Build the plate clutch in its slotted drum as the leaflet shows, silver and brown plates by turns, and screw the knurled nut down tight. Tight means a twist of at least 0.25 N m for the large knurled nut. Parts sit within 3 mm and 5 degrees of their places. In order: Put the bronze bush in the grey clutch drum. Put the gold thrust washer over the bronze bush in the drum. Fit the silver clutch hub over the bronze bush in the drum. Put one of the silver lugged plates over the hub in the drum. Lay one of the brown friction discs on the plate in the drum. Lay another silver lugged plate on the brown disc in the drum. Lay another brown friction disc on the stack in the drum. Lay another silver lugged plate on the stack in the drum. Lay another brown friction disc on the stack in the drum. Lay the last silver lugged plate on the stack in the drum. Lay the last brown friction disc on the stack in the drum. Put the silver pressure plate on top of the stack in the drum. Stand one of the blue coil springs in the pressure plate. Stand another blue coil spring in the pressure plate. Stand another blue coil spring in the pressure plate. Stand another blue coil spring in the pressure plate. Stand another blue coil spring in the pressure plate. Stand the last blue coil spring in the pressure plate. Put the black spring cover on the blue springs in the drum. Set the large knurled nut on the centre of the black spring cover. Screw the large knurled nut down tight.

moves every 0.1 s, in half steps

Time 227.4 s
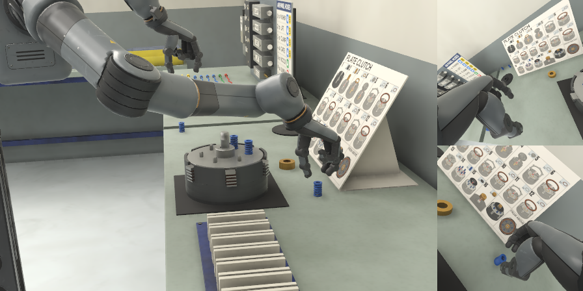C517 R551603543500600500594500534031t517523623i526570625m506571624r487540567e457539480 L473553614500600499415500448035t517489624i527419625m506456575r487460567e425477682

R500516500
R500532500
R498534499
R500526500
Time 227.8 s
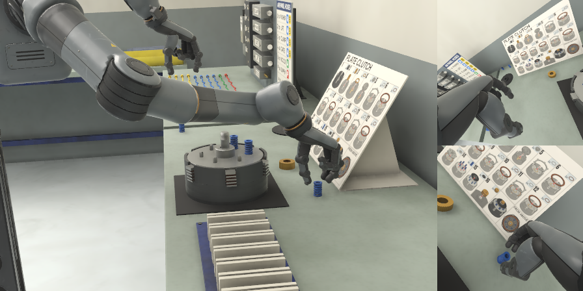C517 R551608543500600500594500534031t517523623i526570625m506571624r487540567e457541481 L473553614500600499415500448035t517489624i527419625m506456575r487460567e425477682

R500522500
R500518500
R498512499
hold
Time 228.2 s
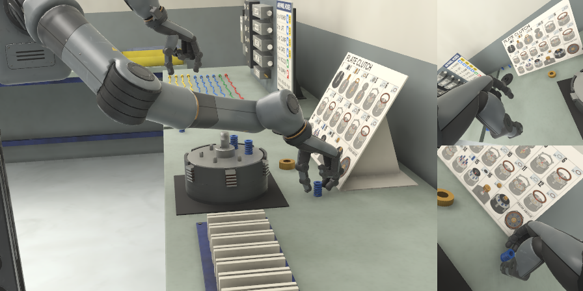C517 R551612543500600500594500534031t517523623i526570625m506571624r487540567e457543483 L473553614500600499415500448035t517489624i527419625m506456575r487460567e425477682

R500500500
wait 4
Rt500505500i499495500m500495500
hold
Ri499494500m500495500
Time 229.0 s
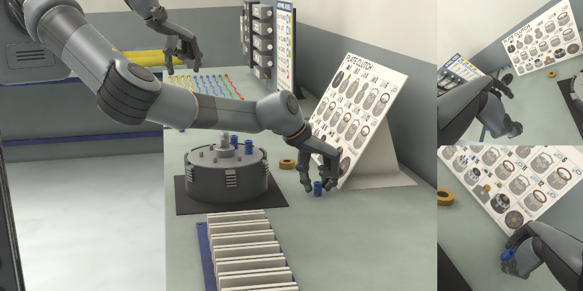C517 R551612543500600500594500534024t517527623i525567625m506567624r487540567e457543483 L473553614500600499415500448035t517489624i527419625m506456575r487460567e425477682

Rt500504500i499494500m500495500
Ri499494500m500495500
Rt500504500i499494500m500495500
Rt500504500i499494500m500495500
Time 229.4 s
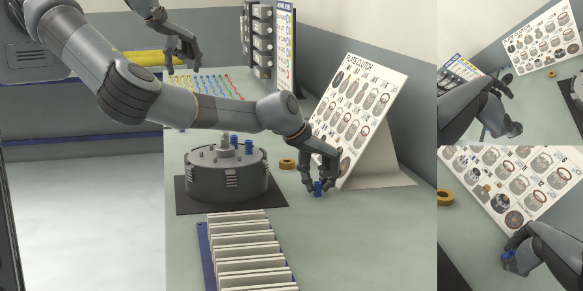C517 R551612543500600500594500534014t517530624i525560625m506561625r487540567e457543483 L473553614500600499415500448035t517489624i527419625m506456575r487460567e425477682

Rt500499500i500499499m500495500
Rt501504499i500496499m500499499
Rt501512497i500494498m500497498r500500498
Rt502515496i499493498m500496498r500500497
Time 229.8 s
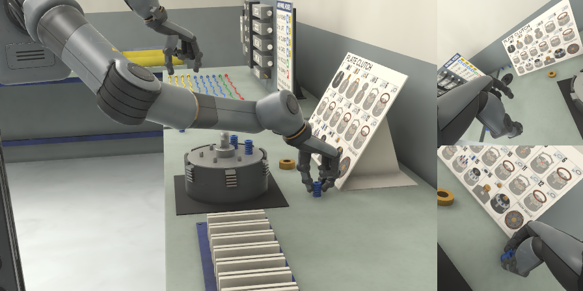C517 R551612543500600500594500534012t517530624i525558625m506559625r487540567e457543483 L473553614500600499415500448035t517489624i527419625m506456575r487460567e425477682

Rm500495498r500500497
Rt502514496i499491497m500494497r500500497
Rr500500497
Rt502514496r500500497
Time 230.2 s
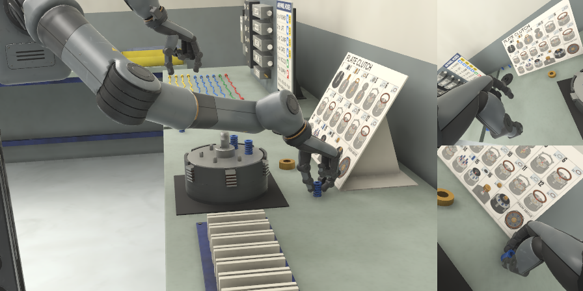C517 R551612543500600500594500534010t516532623i524558625m506559624r487540562e457543483 L473553614500600499415500448035t517489624i527419625m506456575r487460567e425477682

hold
Rr500500497
R500486500
R498462499
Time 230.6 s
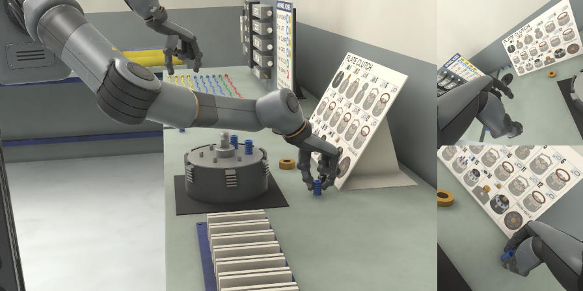C517 R551610543500600500594500534010t516532624i524558625m506559624r487540558e457543482 L473553614500600499415500448035t517489624i527419625m506456575r487460567e425477682

R484438502r500501498
R459424503501500498500
R438420507t502516495m500494498r500501499e473458448
R423422509502498496500t502517494i499490496m500493497r500502499
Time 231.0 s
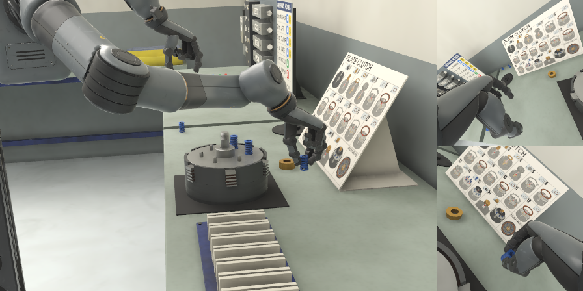C517 R541594544502600500594498534010t516532623i524558625m506559624r487542557e453536474 L473553614500600499415500448035t517489624i527419625m506456575r487460567e425476682

R414434510t502519494i499489496
R405448506m500492497
R400462503498500504500
R395474499499500506500
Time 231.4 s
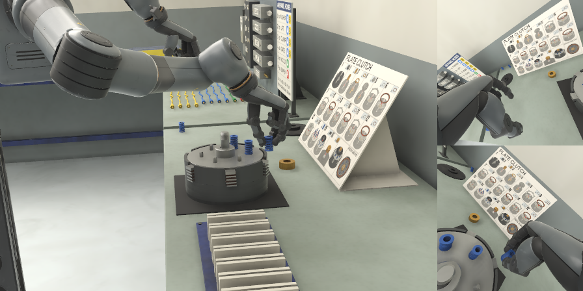C517 R520584545503600500594497535010t516532623i524558625m506559625r486543556e444527464 L473553614500600499415500448035t517489624i527419625m506456575r487460567e425476682

R405488497499500506500
R425506497
R452512498e481488489
R480508500e495494498
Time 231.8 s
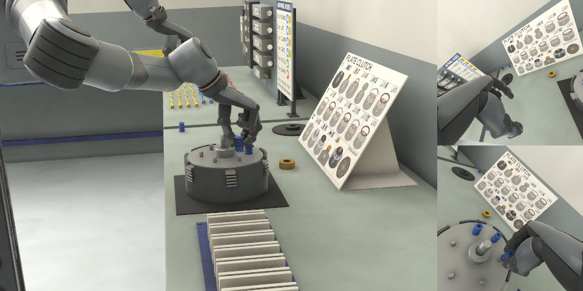C517 R506584545501600500594499535010t516532623i524558625m506559625r486543556e437522459 L473553614500600499415500448035t517489624i527419625m506456575r487460567e425476682

Re502496501
hold
hold
hold
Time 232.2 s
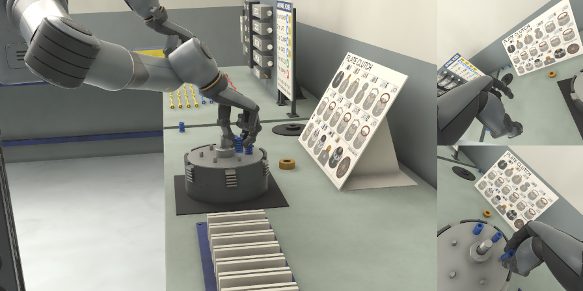C517 R506585545500600500594500535010t516532623i524558625m506559625r486543556e437521459 L473553614500600499415500448035t517489624i527419625m506456575r487460567e425476682

hold
hold
hold
R499504502501500498500
R498506504504500495500
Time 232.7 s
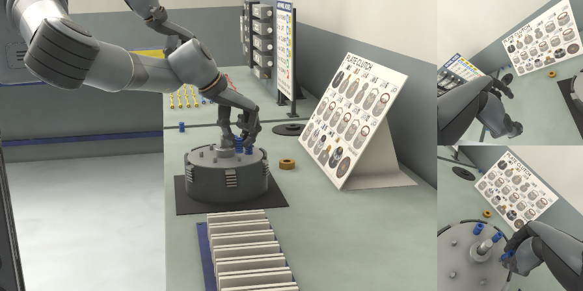C517 R506585545501600501594499535010t516532623i524558625m506559625r486543556e437522459 L473553614500600499415500448035t517489624i527419625m506456575r487460567e425476682

R498508504t504518494m500492496
R500510500
R500510500
R500510500
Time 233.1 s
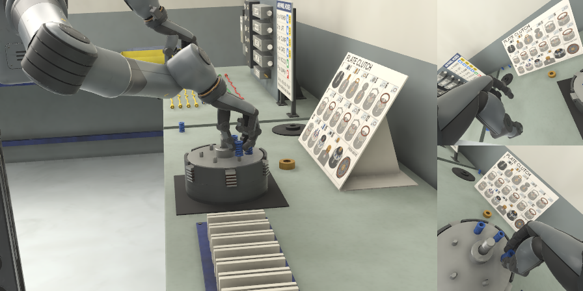C517 R506587545502600502594497535010t517532623i524558625m506559624r486543556e436524459 L473553614500600499415500448035t517489624i527419625m506456575r487460567e425476682

R499510502
R499510502
R500510500
R500510500
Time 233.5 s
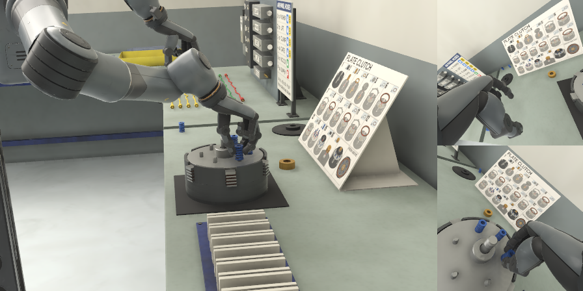C517 R506589545502600502594497535010t517532623i524558625m506559624r486543556e435526459 L473553614500600499415500448035t517489624i527419625m506456575r487460567e425476682

R500510500
R500508500
hold
R498504499
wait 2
Li500499501m500500501
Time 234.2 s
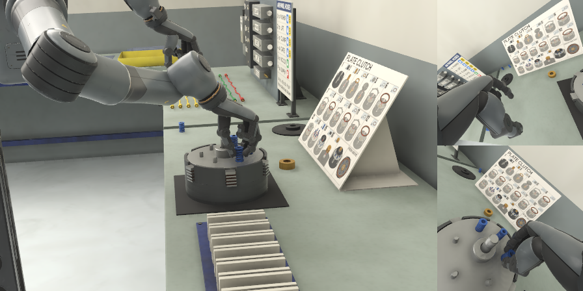C517 R506590545503600502594497535009t517532623i524558625m506559624r486543556e435527460 L473553614500600499415500448035t517489624i527419625m506456575r487460567e425476682

Lt500505500i501492501m500499511
Lt500514500i501485501m500488532
Lt500520499i502479498m500458545
Lt500518498i501486498m500446535
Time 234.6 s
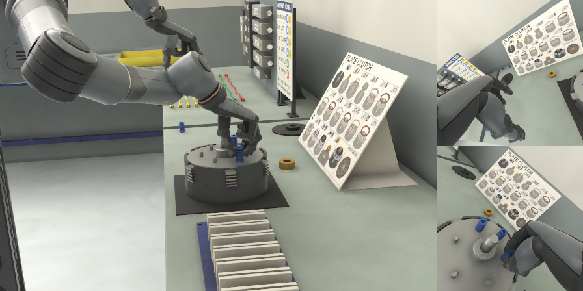C517 R506590545503600502594497535009t517532623i524558625m506559624r486543556e435527460 L473553614500600499415500448063t517502624i528403626m506442610r487460567e425476682

Li501491498m500453515
Lm500474501
hold
hold
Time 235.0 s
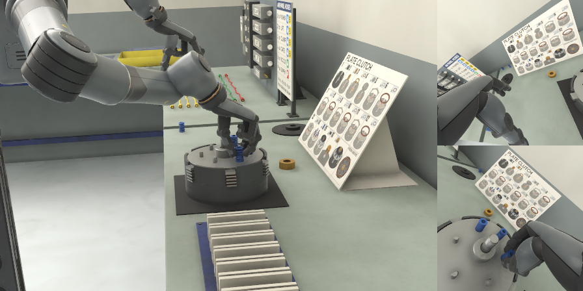C517 R506590545503600502594497535009t517532623i524558625m506559624r486543556e435527460 L473553614500600499415500448096t517512622i529394623m506394624r487460567e425476682

R500500500500500500500 Lm500499500
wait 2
Rt502518494
Rt501511497i499493498m500496498 Lt500496501i500504501m500505500
Rt500502500i500499500m500499500 Lt500491501i499510501m500510500
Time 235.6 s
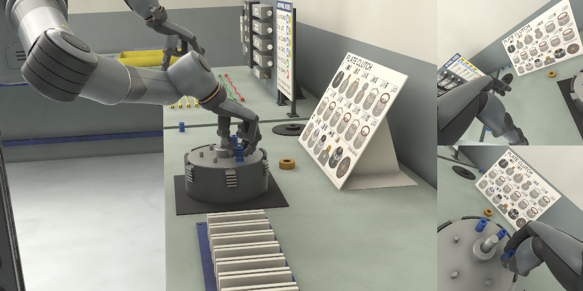C517 R506590545503600502594497535010t517532623i524558625m506559624r486543556e435527460 L473553614500600499415500448096t517510623i529397624m506396624r487460567e425476682

Rt500499500i500501500m500501500 Lt500490501i499512501m500512500
Rt500499500i500501500m500501500 Lt500488500i499512500m500512500
Rt500498500i500502500m500502500 Lt500487500i499512500m500512500
Rt500498500i500502500m500502500 Lt500487500i499511500m500512500
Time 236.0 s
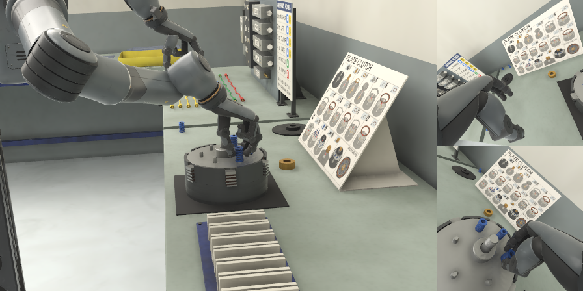C517 R506590545503600502594497535014t517530624i525560625m506561624r486543556e435527460 L473553614500600499415500448069t517496623i527412625m506410624r487460567e425476682

Rt500493500i501510499m500508500r500499503 Lt500486500i499512500m500512500
Rm500508500r500499505 Lt500487500i499512500m500512500
Rt500497500r500499505 Lt500489500i499510500m500511500
Ri500502500r500499505 Lt500497500m500505500
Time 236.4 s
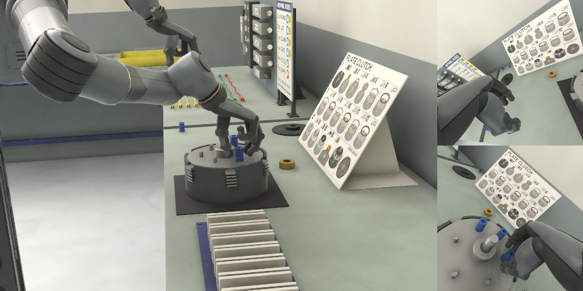C517 R506590545503600502594497535029t516524624i526570625m506569625r487542561e435527460 L473553614500600499415500448036t517479623i526428625m506427625r487460567e425476682

Rr500499505 Lt500498500i500503500m500504500
Rr500499504 Lt500501500i500501500m500501500
Rr500499503 Lt500495499i500504499m500503499r500500499
Lt500499500i500501500m500501500r500499500
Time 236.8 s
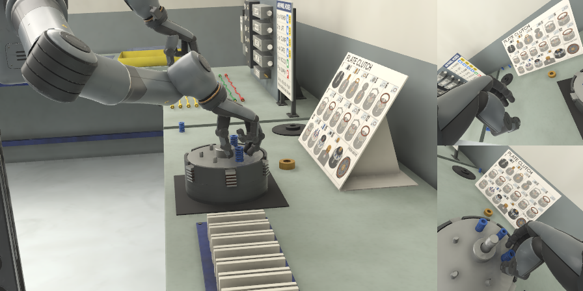C517 R506590545503600502594497535029t517524624i526570625m506569625r487541566e435527460 L473553614500600499415500448032t517478623i526430625m506429624r487460566e425476682

R500490500 L500502511t500497500i500501500m500502500
R500468500 L500506535t501491498i500504499m500505499r500500498
R501446494 L499516561t500500501i500499500m500499500r500500501
R507430479 L499534581t500503501r500500501
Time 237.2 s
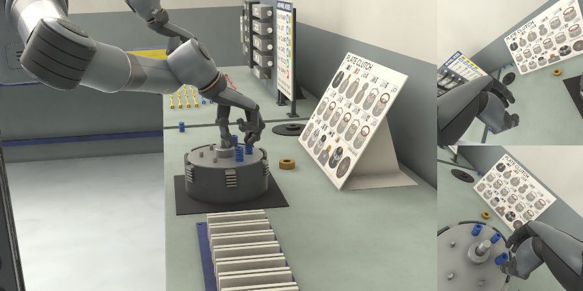C517 R507582544503600502594497535029t517524624i526570625m506570625r487540567e436522458 L473556623500600500415500448026t517474623i525432624m506431624r487460566e419477687

R516432459499502502500 L499548590500498500500m500497501r500500501
R526450437497502503500 L500552588500494500500
R530466424496500505500e477402492 L502552584500490500500
R528472418498500504500e462454492 L503552580501484498500
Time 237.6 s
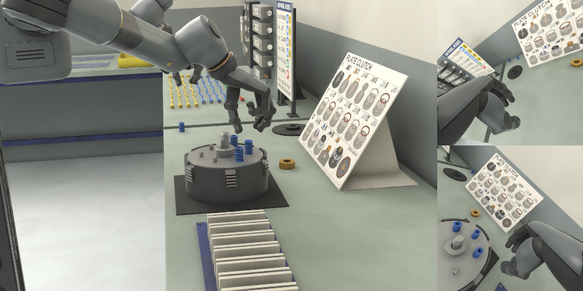C517 R512572530500600500594499535029t517524624i526570625m506570625r487540567e432500455 L473567643500600499418500443031t517477624i526430625m506429625r487460567e407482695

R524476417498502504500e452500485 L502552582503480499500
R523476410498504504500 L504550588502476501500
R521474404497506503500 L507548591500474500500
R518478403497508501500 L497550593501476498500
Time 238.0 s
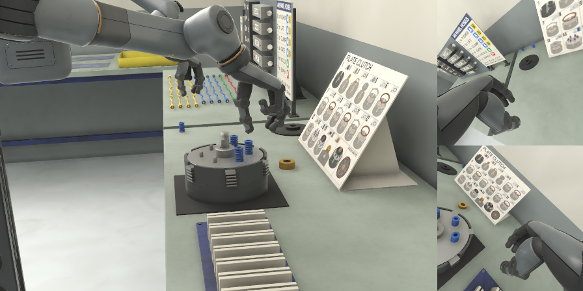C517 R517566510498600500595502532029t517524624i526570625m506570625r487540567e421503452 L475578662500600500429500429031t517477624i526430625m506429625r487460567e401486699

R516482402497510501500 L482550593501478498500
R514486401497512501500 L470552590500480500500
R511490402498514499500e469514497 L468556585500484500500
R512496400499514497500e470512498 L468562580500486500500
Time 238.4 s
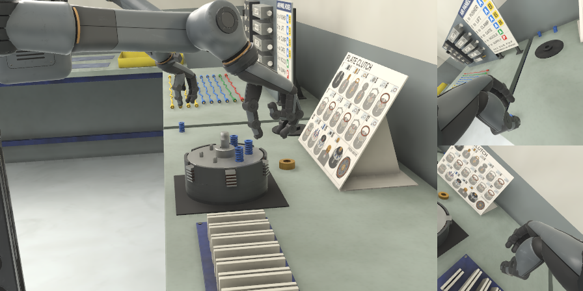C517 R519564489499600500597501523029t517524624i526570625m506570625r487540567e413509451 L469591681500600500440500420031t517477624i526430625m506429625r487460567e393489701

R514500401501514498500e478512499 L471566575500488500500
R514506401500514500500e485512500 L476562557500492500500
R512512405498514499500e491508500 L485550537500494500500
R511520426e496504500 L493530516
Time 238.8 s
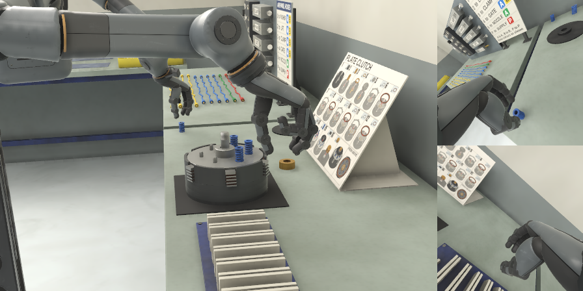C517 R522565470500600500599500514029t517524624i526570625m506570625r487540567e409511451 L465602692500600499444499417031t517477624i526430625m506429625r487460567e391494702

R507528450500504500500e502506501 L498510504
R503520475e500500500
R501506492e500500500 L500500500
hold
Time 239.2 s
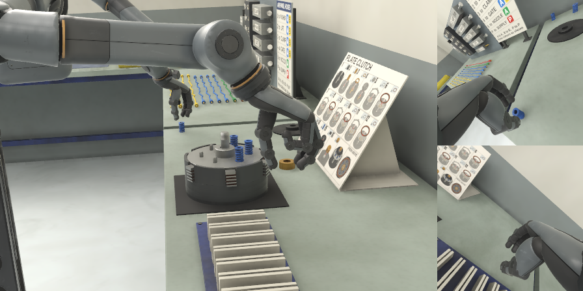C517 R523569463500600500599500512029t517524624i526570625m506570625r487540567e410511451 L464603692500600499444500417031t517477624i526430625m506429625r487460567e392494702

hold
hold
hold
hold
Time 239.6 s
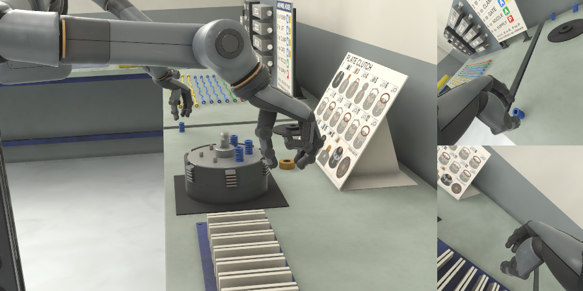C517 R523569463500600500599500512029t517524624i526570625m506570625r487540567e410512451 L464603692500600500444500417031t517477624i526430625m506429625r487460567e392494702

hold
L498520504
L498538505502502501500e526516496
L498542504
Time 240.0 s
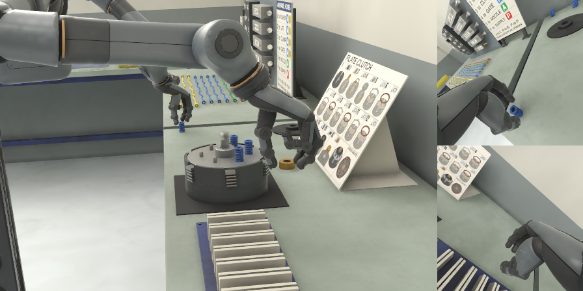C517 R523569463500600500599500512029t517524624i526570625m506570625r487540567e410512451 L464609693500600500444500417031t517477624i526430625m506429625r487460567e394496702

L502532501
L500518500
hold
hold
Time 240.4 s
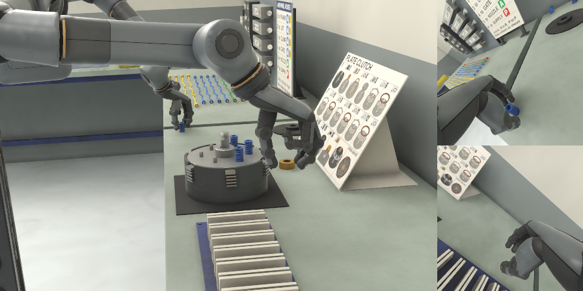C517 R523569463500600500599500512029t517524624i526570625m506570625r487540567e410512451 L464612693500600500444500417031t517477624i526430625m506429625r487460567e397498701

hold
hold
hold
hold
Lt500495500i500502500m500503500
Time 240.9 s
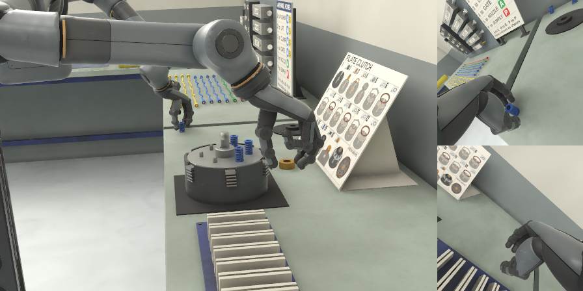C517 R523569463500600500599500512029t517524624i526570625m506570625r487540567e410512451 L464612693500600500444500417031t517477624i526430625m506429625r487460567e397498701

Lt500493500i500505500m500505500
Lm500505500
Lt500495500i500505500m500505500
Lt500495500i500505500m500505500
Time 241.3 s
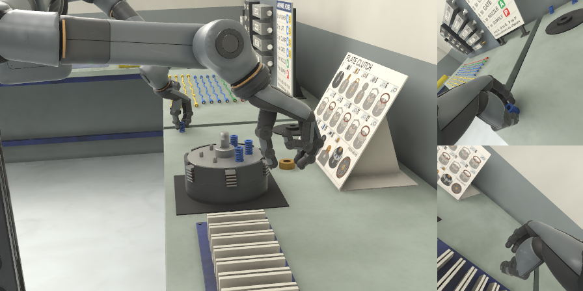C517 R523569463500600500599500512029t517524624i526570625m506570625r487540567e410512451 L464612693500600500444500417019t517470624i525435625m506435625r487460567e397498701

Lt500495500i500505500m500505500
Lt500495500i500503500m500505500
Lt500498499i500501499m500501499
Lt501491497i500504498m500503498r500500499
